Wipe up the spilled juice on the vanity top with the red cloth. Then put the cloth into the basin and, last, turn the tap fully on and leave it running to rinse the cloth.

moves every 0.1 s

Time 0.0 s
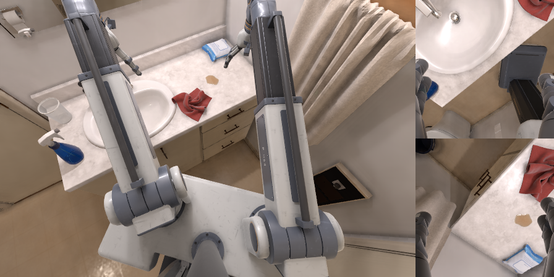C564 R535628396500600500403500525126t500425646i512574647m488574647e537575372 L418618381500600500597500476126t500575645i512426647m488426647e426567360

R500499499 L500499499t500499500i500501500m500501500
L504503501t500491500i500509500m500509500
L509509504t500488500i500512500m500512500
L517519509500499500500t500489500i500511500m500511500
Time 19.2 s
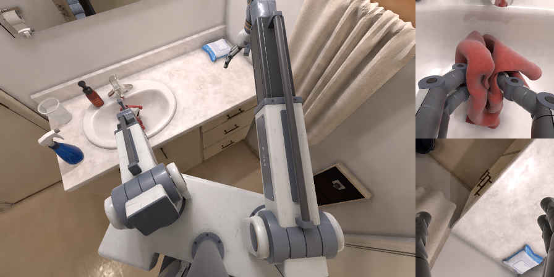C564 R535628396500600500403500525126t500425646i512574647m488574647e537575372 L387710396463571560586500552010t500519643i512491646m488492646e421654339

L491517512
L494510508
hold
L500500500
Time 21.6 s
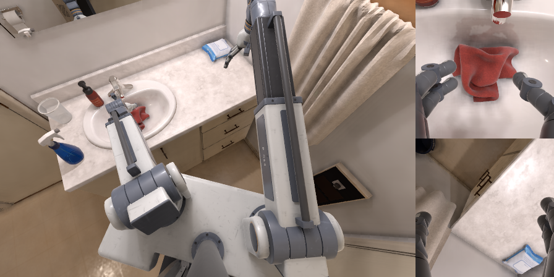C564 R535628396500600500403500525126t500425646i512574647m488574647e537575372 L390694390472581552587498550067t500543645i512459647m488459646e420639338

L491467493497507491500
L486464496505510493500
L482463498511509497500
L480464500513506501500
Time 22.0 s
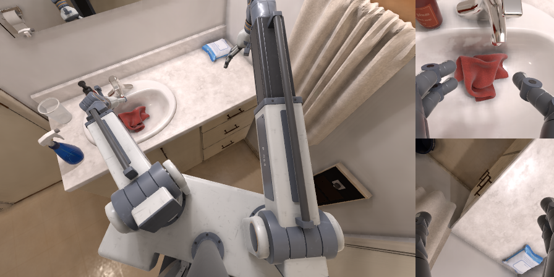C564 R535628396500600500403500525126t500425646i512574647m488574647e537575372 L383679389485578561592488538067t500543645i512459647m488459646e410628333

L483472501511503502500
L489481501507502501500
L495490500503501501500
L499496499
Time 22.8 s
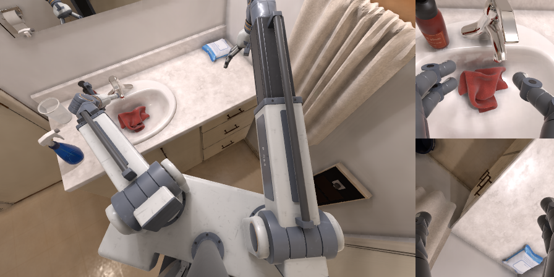C564 R535628396500600500403500525126t500425646i512574647m488574647e537575372 L379672389485572568593487535067t500543645i512459647m488459646e405625330

hold
L501499500
hold
L501499499
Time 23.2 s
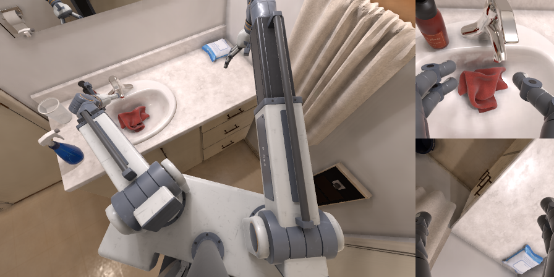C564 R535628396500600500403500525126t500425646i512574647m488574647e537575372 L379672390485572568593487535067t500543645i512459647m488459646e405625330

hold
hold
L498508506503498503500
L497517513506495506500
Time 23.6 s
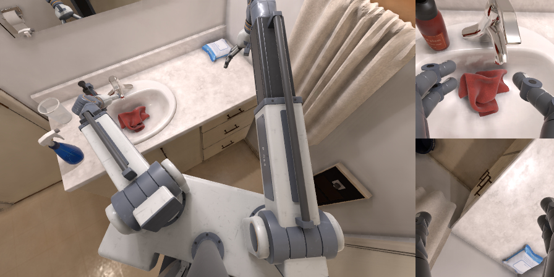C564 R535628396500600500403500525126t500425646i512574647m488574647e537575372 L379675392481569570592488536067t500543645i512459647m488459646e406626330

L497518514508494508500
L497514510509493510500
L498509508510492511500
L497505508510492511500
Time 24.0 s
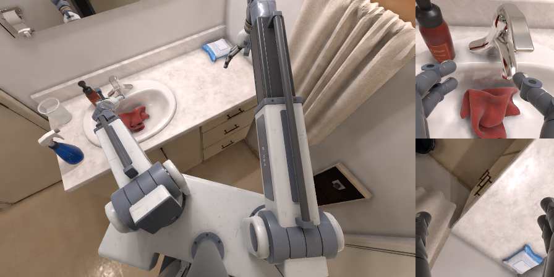C564 R535628396500600500403500525126t500425646i512574647m488574647e537575372 L377681397464555575589496545067t500543645i512459647m488459646e412638332

L496503510508493509500
L494502512505495507500
L491499514503497504500
L491495516
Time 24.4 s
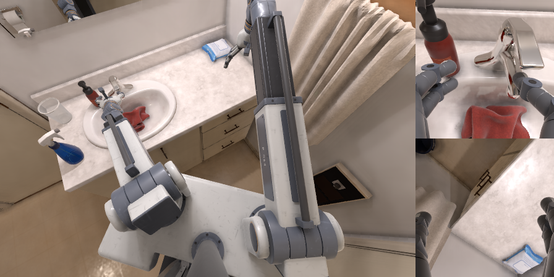C564 R535628396500600500403500525126t500425646i512574647m488574647e537575372 L373681403455547576586500551067t500543645i512459647m488459646e414644336

L493488512
L495483507
L497483504
L498487503
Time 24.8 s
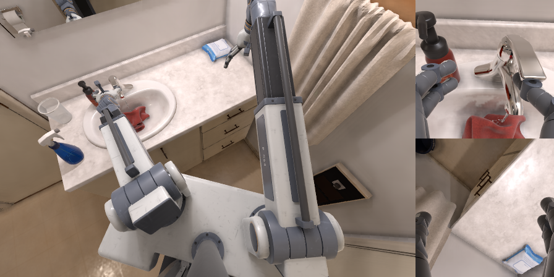C564 R535628396500600500403500525126t500425646i512574647m488574647e537575372 L371676406455547576586500551067t500543645i512459647m488459646e412640340

L499493501t500499500
hold
L500498499
hold
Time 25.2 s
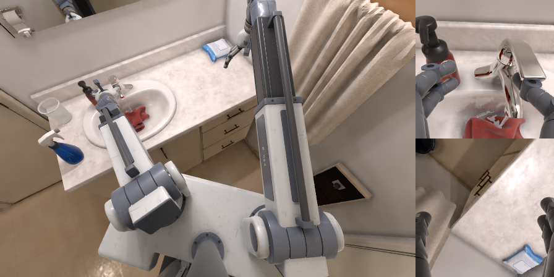C564 R535628396500600500403500525126t500425646i512574647m488574647e537575372 L371675406455547576586500551066t500542645i512459647m488459646e412639340

hold
hold
hold
hold
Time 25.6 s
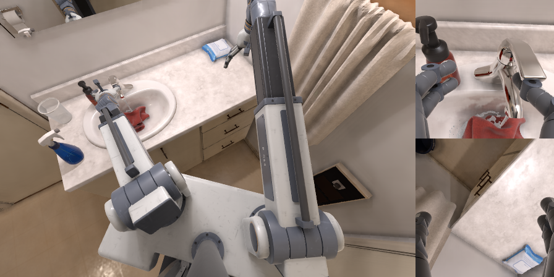C564 R535628396500600500403500525126t500425646i512574647m488574647e537575372 L371675406455547576586500551066t500542645i512459647m488459646e412639340

hold
hold
L500496500
L499494501t500499501
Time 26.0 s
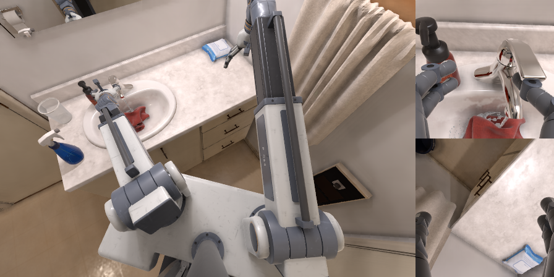C564 R535628396500600500403500525126t500425646i512574647m488574647e537575372 L371674407455547576586500551066t500542645i512459647m488459646e412639341

L499493501
L499493501
L499493501t500499500
L499493502
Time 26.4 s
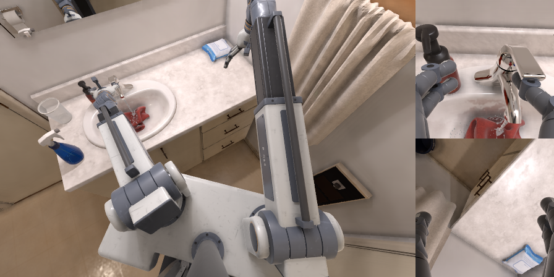C564 R535628396500600500403500525126t500425646i512574647m488574647e537575372 L370672408455547576586500551066t500542646i512459647m488459646e411637341

L499493502
L499493501
L499493501t500500499
L499494501
